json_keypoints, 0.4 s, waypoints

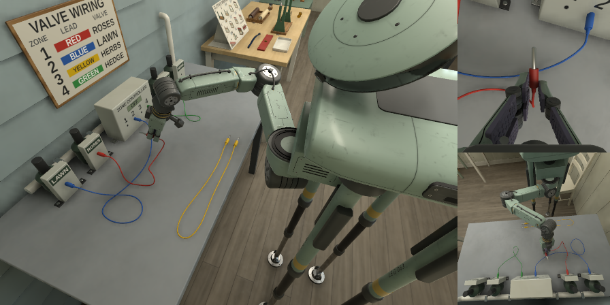R 733 -89 91, 42 -6 -91, 16 -98 14, 13. Base. Camera 257 482 726, 20 -66 -72, -95 -32 3
{"arm": {"points": [683.2, -81.7, 200.0, 730.6, -73.2, 88.8, 735.7, -105.2, 93.4]}, "base": [0.0, 0.0, 0.000]}

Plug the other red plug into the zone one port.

{"arm": {"points": [800.5, -126.4, 193.0, 813.7, -113.2, 73.7, 813.1, -140.1, 73.6]}, "base": [0.2, 0.0, 0.000]}
